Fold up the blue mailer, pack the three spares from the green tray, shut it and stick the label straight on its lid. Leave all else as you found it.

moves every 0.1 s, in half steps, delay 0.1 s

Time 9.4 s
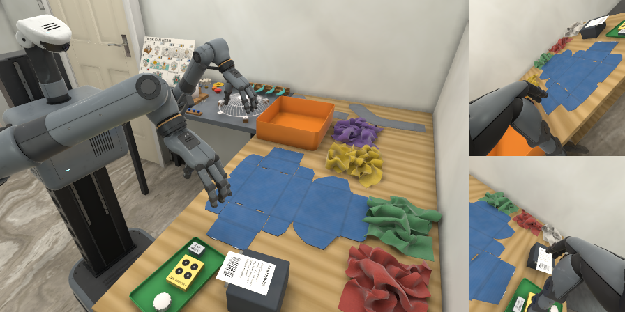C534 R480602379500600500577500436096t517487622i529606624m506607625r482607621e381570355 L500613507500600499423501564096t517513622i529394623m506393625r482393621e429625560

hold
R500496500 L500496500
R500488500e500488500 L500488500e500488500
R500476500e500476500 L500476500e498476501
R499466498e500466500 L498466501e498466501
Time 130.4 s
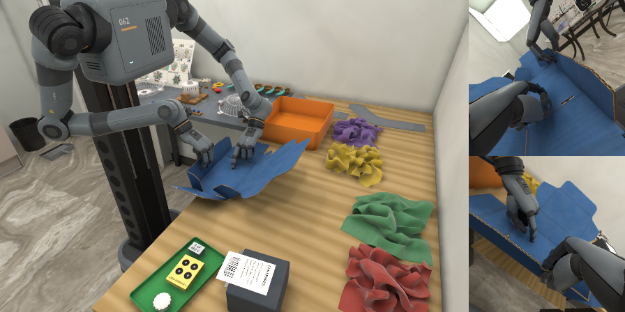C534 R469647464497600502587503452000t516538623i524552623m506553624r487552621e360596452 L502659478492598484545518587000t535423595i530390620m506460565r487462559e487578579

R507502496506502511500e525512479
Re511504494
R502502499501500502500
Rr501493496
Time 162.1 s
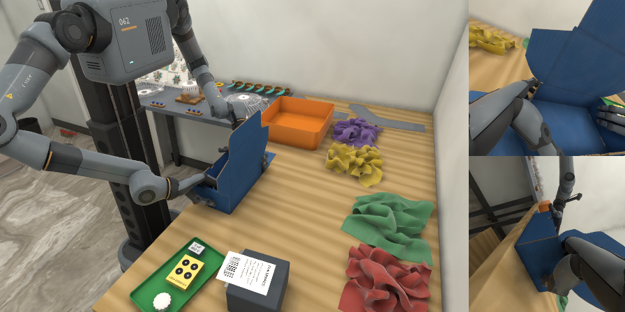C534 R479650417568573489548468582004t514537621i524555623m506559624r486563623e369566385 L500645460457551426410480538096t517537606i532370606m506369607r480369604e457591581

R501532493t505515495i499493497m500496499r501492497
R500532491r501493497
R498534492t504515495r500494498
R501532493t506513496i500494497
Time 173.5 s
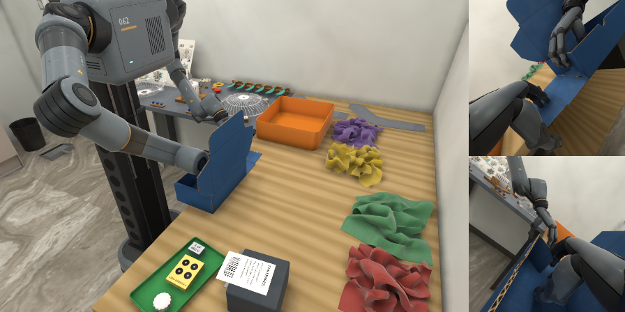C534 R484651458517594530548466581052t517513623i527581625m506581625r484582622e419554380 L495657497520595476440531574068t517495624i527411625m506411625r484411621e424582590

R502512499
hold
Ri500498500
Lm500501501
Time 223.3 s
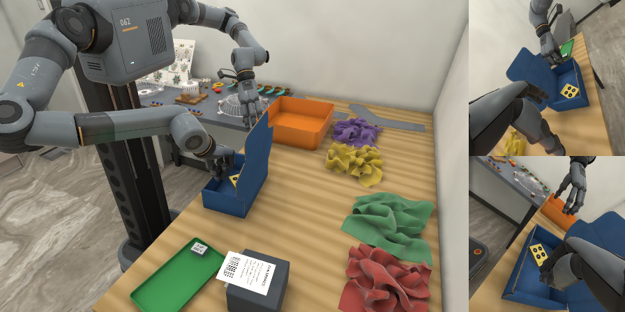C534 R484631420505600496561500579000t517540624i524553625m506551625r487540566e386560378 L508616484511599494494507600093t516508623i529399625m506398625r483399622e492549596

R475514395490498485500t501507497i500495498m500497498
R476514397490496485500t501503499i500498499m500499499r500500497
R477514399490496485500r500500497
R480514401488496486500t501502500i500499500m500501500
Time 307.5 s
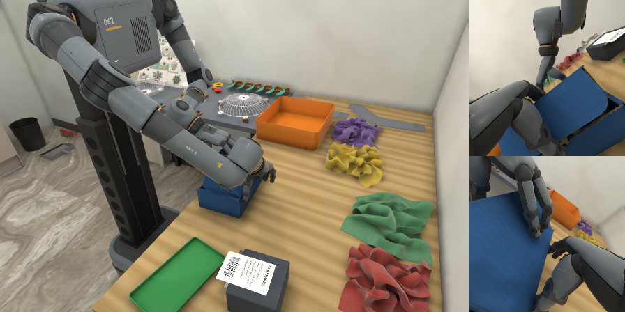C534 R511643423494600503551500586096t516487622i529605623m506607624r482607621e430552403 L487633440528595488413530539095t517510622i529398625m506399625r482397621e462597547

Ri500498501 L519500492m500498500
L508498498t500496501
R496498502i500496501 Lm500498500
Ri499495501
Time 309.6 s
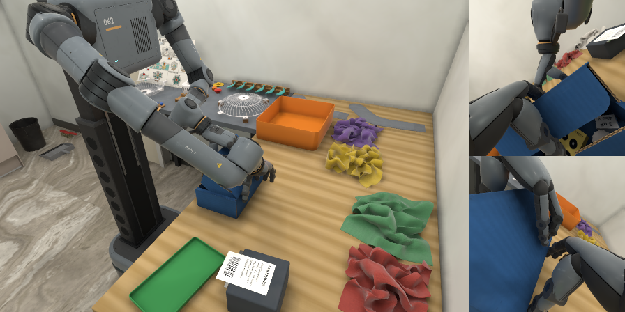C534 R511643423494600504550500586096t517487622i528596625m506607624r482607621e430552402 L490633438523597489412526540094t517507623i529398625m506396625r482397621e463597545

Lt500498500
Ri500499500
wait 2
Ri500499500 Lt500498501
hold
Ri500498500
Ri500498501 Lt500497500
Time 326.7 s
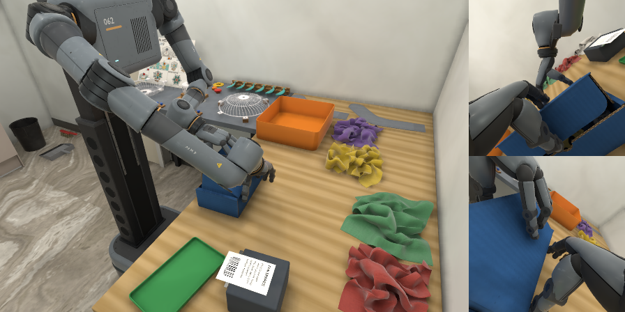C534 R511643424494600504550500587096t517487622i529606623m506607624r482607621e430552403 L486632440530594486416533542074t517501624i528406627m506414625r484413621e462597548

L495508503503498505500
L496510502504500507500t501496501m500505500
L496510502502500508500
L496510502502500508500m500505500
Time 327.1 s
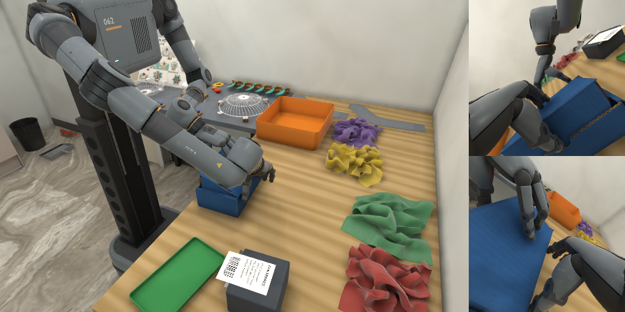C534 R511643424494600504550500587096t517487622i529606623m506607624r482607621e430552403 L485634441527596488414529543074t517501624i528406627m506414625r484413621e461598548

L496510502504500507500e504498498
L496512502504500507500t500498500
hold
hold
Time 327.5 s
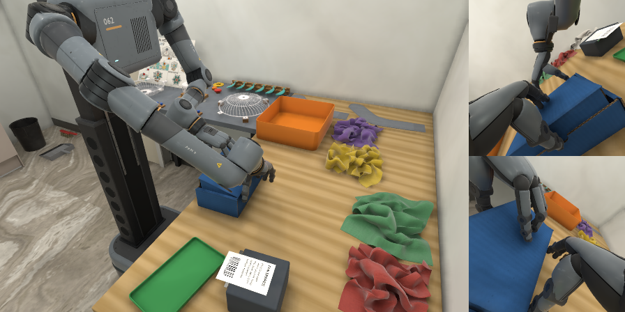C534 R511643424494600504550500587096t517487622i529606623m506607624r482607621e430552403 L485635441522597490413525543072t518498625i528406627m506414625r484413621e462597548

Lt499498500m500504499
Lt499497500i500497499
Lt499495500
Lt499494501i500498500m500507500
Lt499493501i500498500m500508500r500501500
Lt500492501i500499500m500509500
Lt500491500i500502500
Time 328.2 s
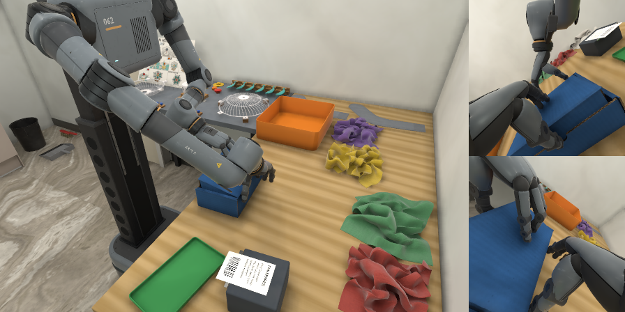C534 R511643424494600504550500587096t517487622i529606623m506607624r482607621e430552403 L484635441522597490413524543070t517496625i528405627m506414625r484413621e461598548

Lt500491500i500502500m500509499
Lt500490500i500502500
Lt500489500
Lt500487500i500502500m500510498
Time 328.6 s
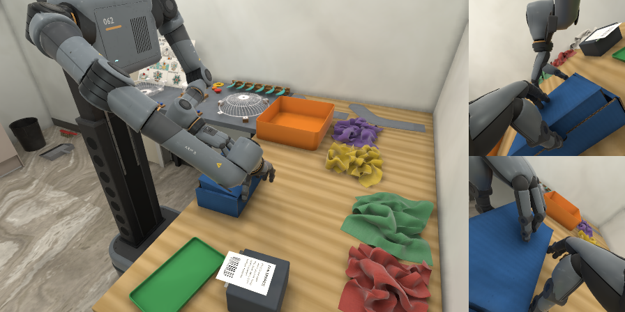C534 R511643424494600504550500587096t517487622i529606623m506607624r482607621e430552403 L484635441522597490413525543068t518495625i528408627m506414625r484414621e461598548

hold
Lt500485500i500503500m500511499r500501500
Lt500484500i500503500m500511499
Lt500483499i500503500
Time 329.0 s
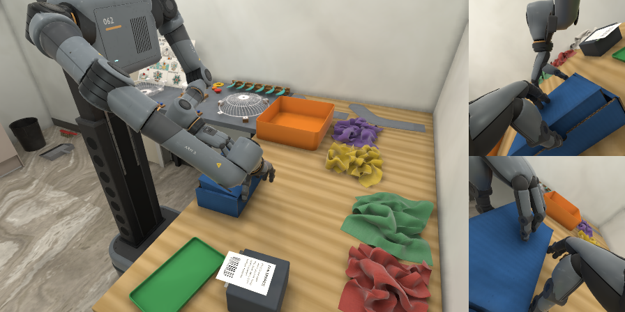C534 R511643424494600504550500587096t517487622i529606623m506607624r482607621e430552403 L484635441523597490413525543064t518494625i527411627m506415624r484414621e461598548

Lt500483499i500503500m500512499r500501500
Lt500483499i500504500
Lt500482498i500505500m500514498r500502500
Lt500480498i500505500
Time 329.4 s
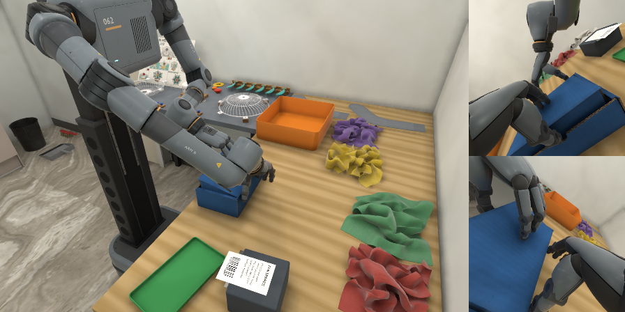C534 R511643424494600504550500587096t517487622i529606623m506607624r482607621e430552403 L484635441523597489413525543060t518490625i527413627m506415625r484415621e461598548

hold
Lt501477497i500506500m500516498r500502500
hold
Lt501475496i500508499m500516498r500503500
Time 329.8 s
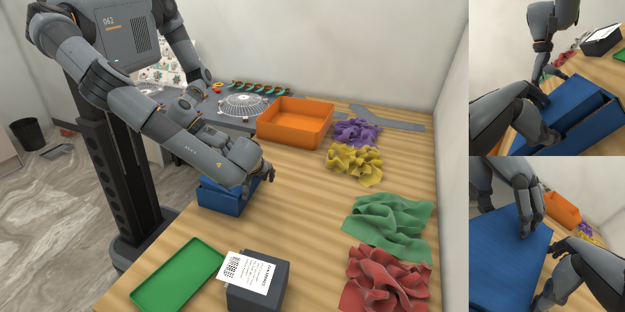C534 R511643424494600504550500587096t517487622i529606623m506607624r482607621e430552403 L484635441523597489413525543055t517488625i527416627m506418624r484417621e461598548

Lt501475495i500508498m500517497r500505500
Lt501479496i500505499m500516498
Lt501485497i500501499m500515498r500504500
Lt500490499i500497500m500513499
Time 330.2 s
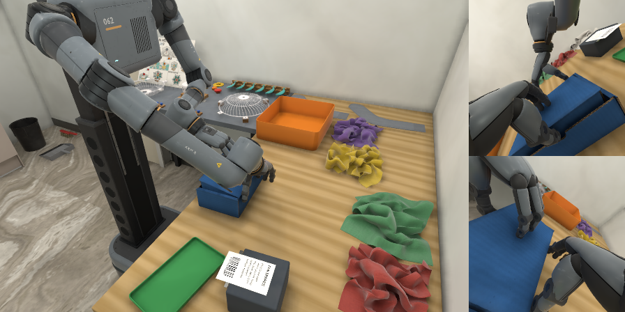C534 R511643424494600504550500586096t517487622i529606623m506607624r482607621e430552403 L484635441523597489413526543052t517488624i527420626m506419625r485422621e461598548

Lt500495499i501494500m500512499
Lt500498500i501493500m500511499
Lt500499500i501494500m500510500
Lt500499500i500496499m500509499
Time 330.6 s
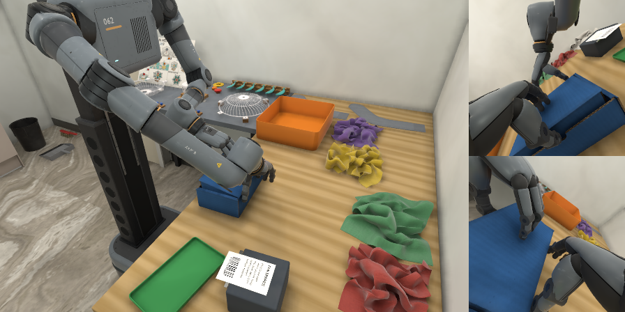C534 R511643424494600504550500586096t517487622i529606623m506607624r482607621e430552403 L484635441523597489413526543058t517492624i527414625m506421625r485423621e462598548

Li500497500m500508499
Lt500494500i500499500m500508499
hold
Lt500491500i500502500m500509499
Lt500488500i500504500m500510498
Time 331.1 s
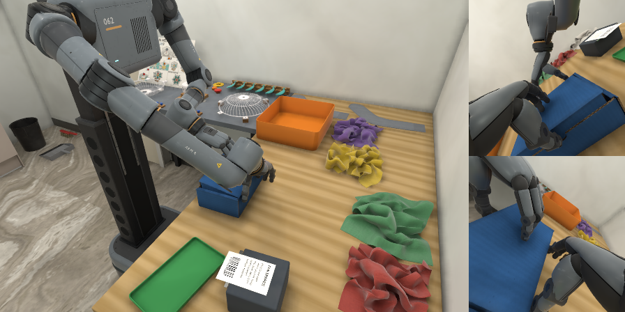C534 R511643424494600504550500586096t517487622i529606623m506607624r482607621e430552403 L484635441523597489413525543062t517495624i527411625m506421625r485423621e462598548

Ri500499500
Ri500498500 Lt500490500i500501500m500509498
Ri500497500 Lt500492500i500499500
Ri500497501 Lt500494500i500497500m500508499
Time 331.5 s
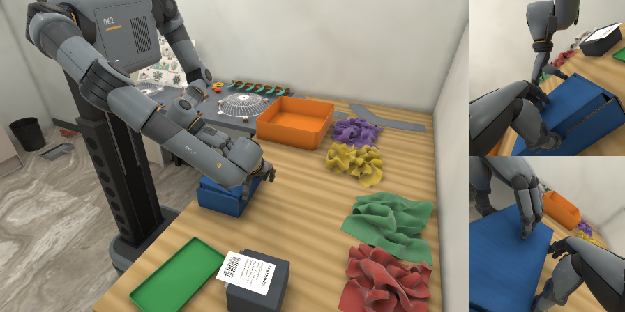C534 R511643423494600504550500586096t517487622i529604623m506607624r482607621e430552403 L484635441523597489413525543060t517494624i527413625m506422625r485423621e461598548

Ri499495502 Lt500495500
Ri499493502 Lt500496500i500498500m500507499
Ri499494501 Lt500494500m500508499
Ri500495501 Lt500491500i500501500
Ri499495501 Lt500490500i500502500m500509499
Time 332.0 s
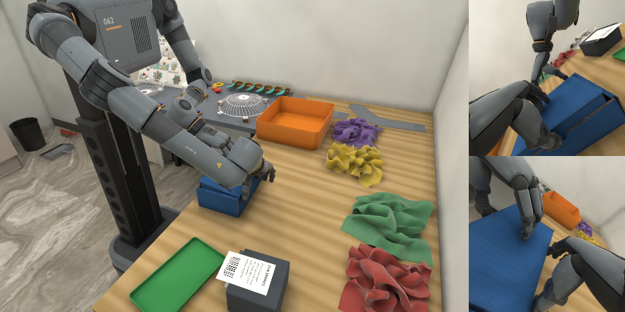C534 R511643424494600504550500586096t517487622i528599625m506607624r482607621e430552403 L484635441523597489413525543062t517494624i527411625m506422625r485423621e461598548

Ri499495502
Ri499494502
L501504502503498505500t500493500i500499500m500505499r500498501
Ri500499500 L498504501504498511500t500496500i500501500m500498499r499494500
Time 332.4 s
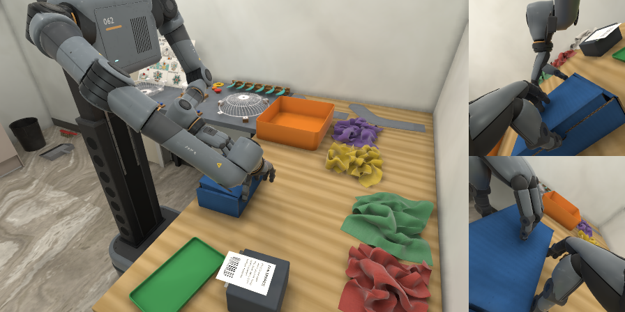C534 R511643424494600504550500586096t517487622i528595626m506607624r482607621e430552403 L484635441523597490413525543060t517494624i527413625m506422626r485423621e461598548

Ri500501499 L496504500506498515500t500504500i500495499m500487499r499486500
Ri500503499 L496504500506498515500t500502500i500501499m500492499r499492500
L496504500505498513500t500507500i500495500m500487500r499490500
Ri500501500 L497502499506498511500t500502500i500499500r500497500
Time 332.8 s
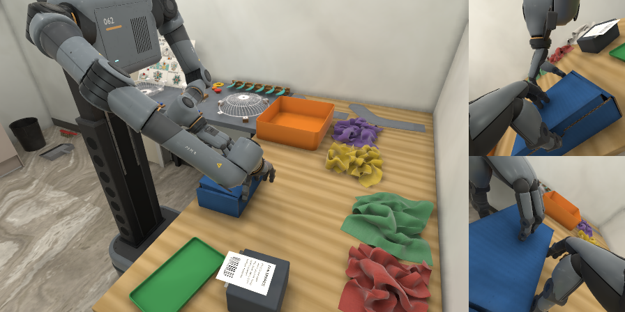C534 R511643423494600504550500587096t517487622i528596626m506607624r482607621e430552403 L483635441514599493411515543067t517495624i527411625m506413624r484412621e461598546

Ri500501500 L498506501506500511500t500507500i501493500m500487500r499493500
L500508500504500511500t500502500i500498500m500492500r500497500
Ri500502499 L500510500503500510500t500504500i500495500m500491500r500496500
L500510500505500509500r500498500
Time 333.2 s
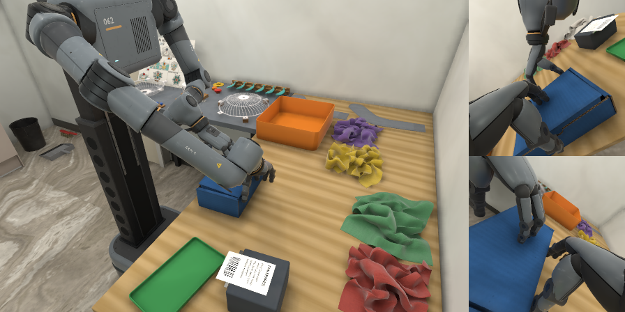C534 R511643423494600504550500586096t517487622i528596626m506607624r482607621e430552403 L482636441507600496410508543081t517501624i528406625m506401624r483406621e460598545

L499512503505500509500i500496500m500502500
Ri500501500 L501514502506500511500m500505501
L501516502m500507501
Ri500500501 Lm500508501
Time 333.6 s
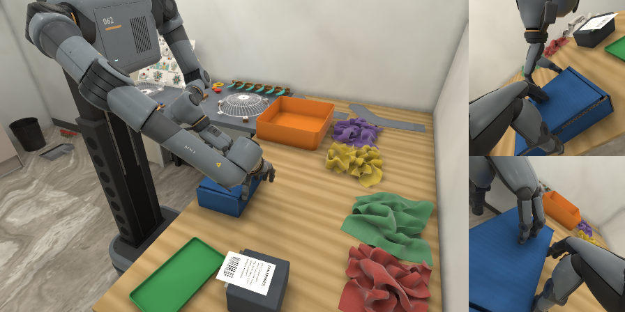C534 R511643424494600503550500586096t517487622i528596626m506607624r482607621e430552403 L482636441502600498410503543086t516503624i528404625m506397624r483404621e460598544

Lm500510501
Ri500501499 Lm500511501
Ri500502499 Li500499499m500512501
Ri500504498 Lm500512501
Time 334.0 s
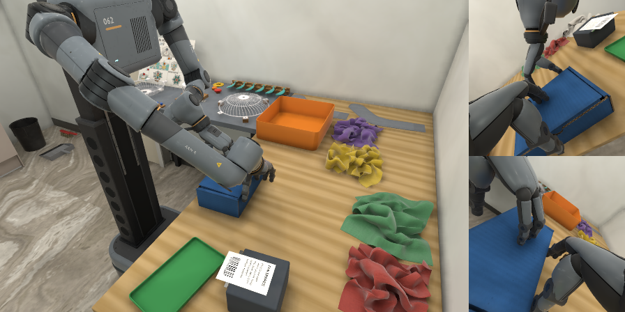C534 R511643424494600504550500586096t517487622i528596626m506607624r482607621e430552403 L482636441503600498410504543085t516503624i528404625m506398624r483404621e460598544

Ri500502499 Lm500513501
Ri500501500 Lm500513501
Ri500499501 Lm500514501
Lm500514501
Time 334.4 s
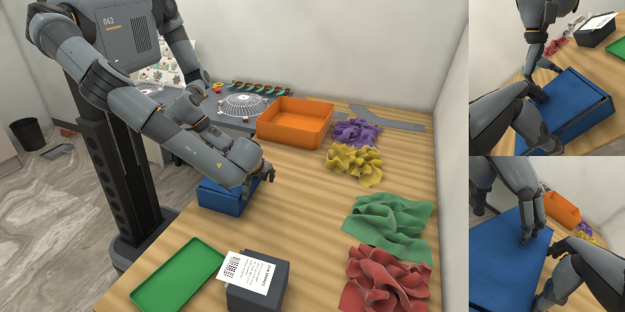C534 R511643424494600504550500587096t517487622i528598625m506607624r482607621e430552403 L483636441503600498410504543085t516503624i528403624m506400623r483404621e460598544

Ri500499500 Lm500515501
Ri500501499
Ri500502499 Lm500516502
Li500500501m500516502
Ri500501500 Li500501501m500517502
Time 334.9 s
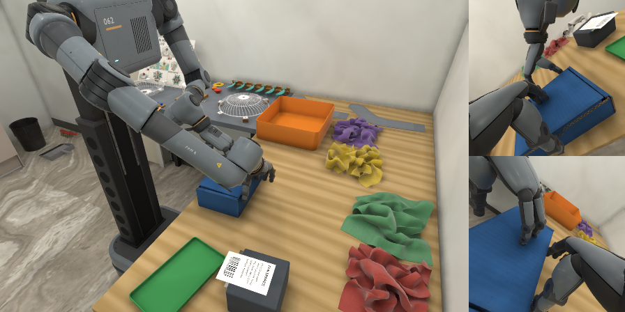C534 R511643424494600504550500587096t517487622i528598625m506607624r482607621e430552403 L483636441503600498410504543084t516503624i528403624m506401624r483404621e460598544

hold
Ri500499500 Li500501500m500517501
Ri500504499 Lm500517501
Ri501507499
Lm500517501
Ri500504499
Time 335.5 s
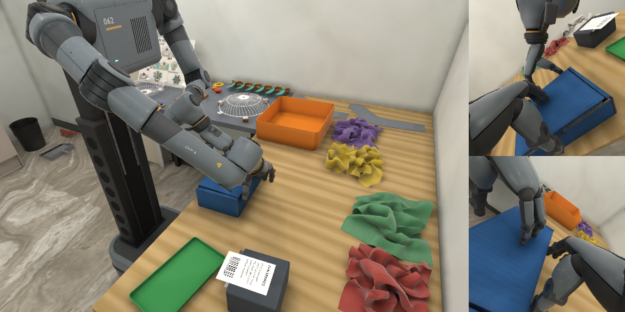C534 R511643424494600504550500587096t517487622i529602624m506607624r482607621e430552403 L483636441504600498410504543083t516503624i528404625m506402625r483404621e460598544

Lm500517500
hold
hold
hold
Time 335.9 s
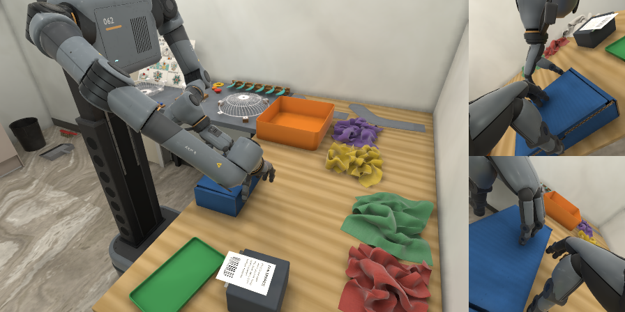C534 R511643424494600504550500587096t517487622i529606623m506607624r482607621e430552403 L483636441504600498410504543079t516503624i528404625m506410624r483404621e460598544

Lm500508501
Lm500506502
Lm500505502
Lm500503502
Lm500502502
Lm500501502
Lm500500502
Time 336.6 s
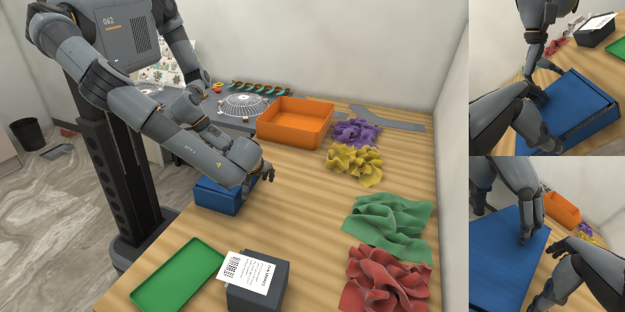C534 R511643424494600504550500587096t517487622i529606623m506607624r482607621e430552403 L482635441503600498410504543079t516503624i528404625m506410625r483404621e460598544

Lm500498502
L499520503m500497502
Lm500496502
Lm500495502
hold
Lm500494501
Lm500493501
Lm500492501
Lm500492501
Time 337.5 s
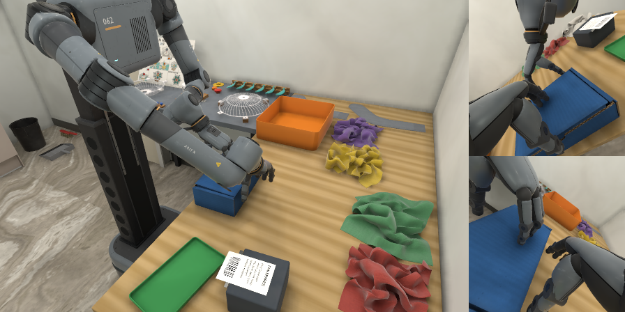C534 R511643424494600504550500587096t517487622i529606623m506607624r482607621e430552403 L482635442503600498410504543081t516503624i528404625m506408624r483404621e460598544

Lm500492501
Lm500492501
Lm500491502
hold
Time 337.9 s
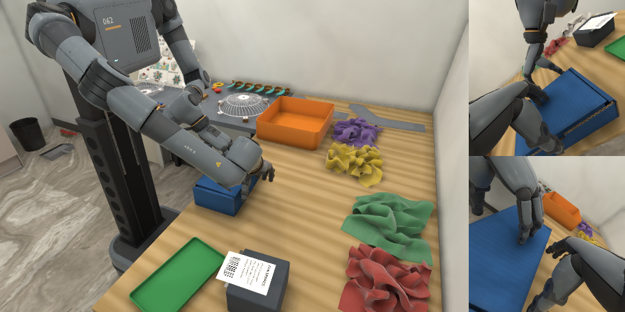C534 R511643424494600504550500587096t517487622i529606623m506607624r482607621e430552403 L482636442503600498410504543082t516503624i528404625m506406624r483404621e460598544

hold
Lm500492501
hold
hold
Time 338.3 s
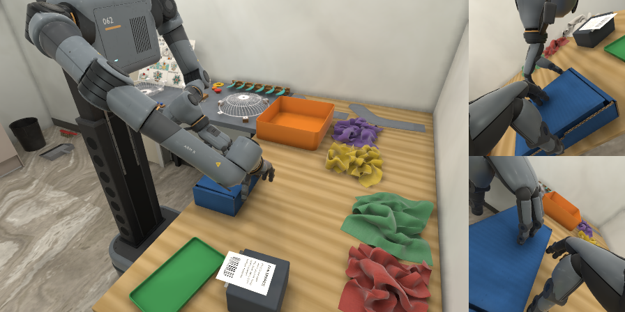C534 R511643424494600504550500587096t517487622i529606623m506607624r482607621e430552403 L482635442503600498410504543083t516503624i528404625m506404625r483404621e460598544

hold
hold
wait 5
Lm500494500
Lm500495500
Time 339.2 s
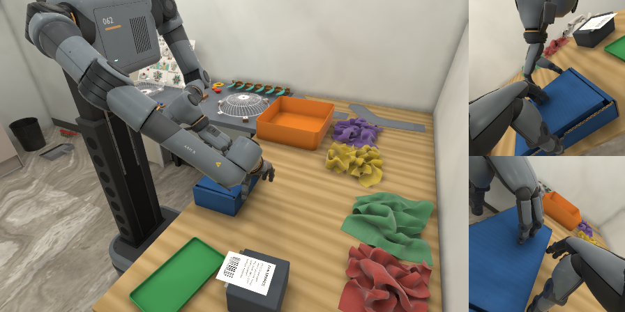C534 R511643424494600504550500587096t517487622i529606623m506607624r482607621e430552403 L482636442503600498410504543083t516503624i528404625m506403624r483404621e460598544

hold
hold
hold
hold
Lm500496502
hold
hold
hold
hold
Lm500496502
hold
hold
Lm500496501
hold
Lm500497501
hold
hold
hold
Lm500497501
hold
hold
hold
hold
hold
hold
hold
hold
hold
Lm500498501
hold
hold
hold
hold
hold
hold
hold
hold
hold
Lm500498502
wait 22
Lm500498501
hold
hold
hold
hold
hold
hold
hold
hold
Lm500498502
hold
hold
hold
hold
hold
hold
hold
hold
hold
hold
hold
Lm500498501
hold
hold
hold
hold
hold
hold
hold
hold
hold
hold
hold
hold
hold
hold
hold
Lm500498502
hold
hold
hold
hold
hold
hold
hold
hold
hold
hold
Lm500498501
hold
hold
hold
hold
hold
hold
hold
hold
hold
hold
hold
hold
R503486494 L503490501t500506499i501494500m500491501r499493500
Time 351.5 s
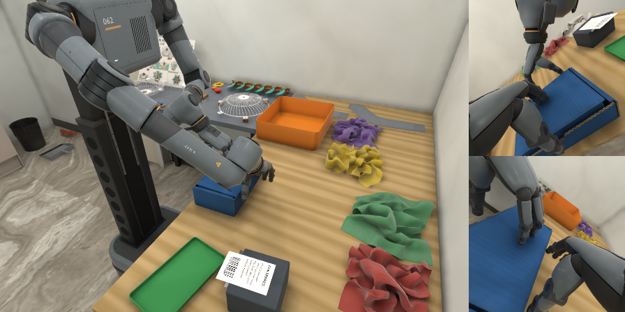C534 R511643424494600504550500587096t517487622i529606623m506607624r482607621e430552403 L482636441503600498410504543083t516503624i528404625m506404624r483404621e460598544

R504468491 L504466503503502505500t501510498i501493500m500485501r499492500
R502460487 L505458504498512501500i501492498m500488499r499492500e519494515
R496460489502500499500 L502470512493522495500m500497499r499494500
R492460489503500496500 L502482520490528490500
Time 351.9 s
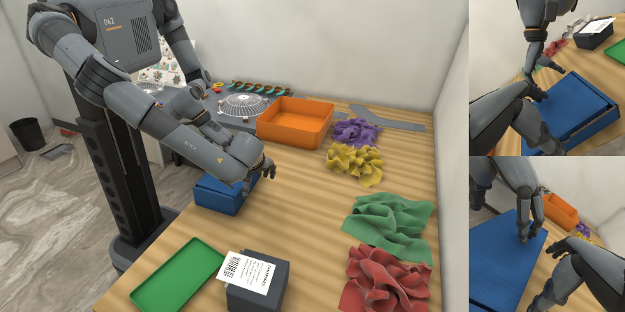C534 R511638422494600504550500587096t517487622i529606623m506607624r482607621e429548400 L482630442502600499411502546096t517511622i529398625m506391625r482397621e461598545

R488464486503498494500 L500490521490532490500t500501500m500503500
R476476477506498490500 L500494521490534490500
R462482468508496486500e454484461 L502496520487534489500
R454486466510496485500e445490462 L502498520487532489500
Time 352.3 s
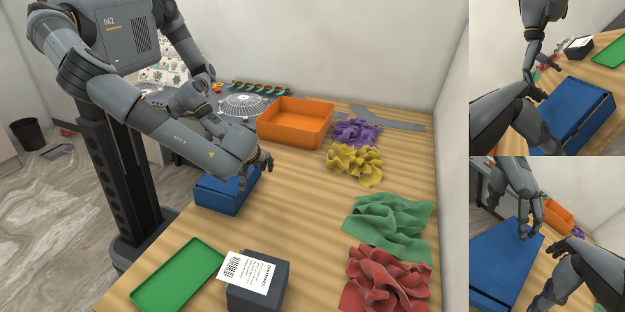C534 R508630418499600506549495587096t517487622i529606623m506607624r482607621e423543394 L483627446509599489425514565096t517513622i529398625m506393625r482393621e466595558

R451486465511496483500 L500498521489532488500
R450488466511496483500 L503496521489532488500
R448488467511496483500 L503496521487534489500
R449492473511496483500 L503496521487534489500
